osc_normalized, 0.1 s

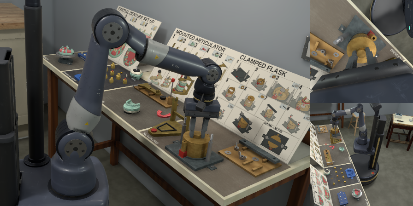R 464 -2 84, -1 -1 -100, -98 18 1, 27. Base. Camera -8 -1063 690, 26 88 -41, 97 -24 10

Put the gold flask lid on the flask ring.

[0.000, 0.000, 0.000, 0.000, 0.000, 0.000, 0.27, 0.000, 0.000, 0.000]
